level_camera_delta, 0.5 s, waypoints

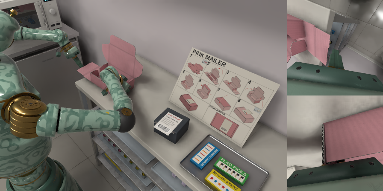R -96 753 947, 32 80 51, -76 -11 64, 9. L -398 740 1167, 48 86 -19, -65 49 58, 0. Base. Camera 775, 0 65 76, 100 0 0

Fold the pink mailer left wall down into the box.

R500506501501501498491 L517499488500500500500 B500500500
